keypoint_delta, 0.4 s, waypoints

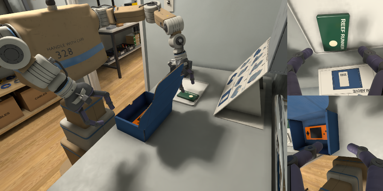R -162 359 450, 49 84 23, -58 51 -64, 45, tips 0 -31 146, 0 30 146. L 194 455 764, 23 95 -21, 66 0 75, 84, tips 0 51 146, 0 -50 147. Base. Camera 525, -5 54 84, 100 8 0

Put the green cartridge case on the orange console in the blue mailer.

R500500500502498503497502497t500500500i500501500 L496548496501501506498501497t500500500i500499500 B500500500
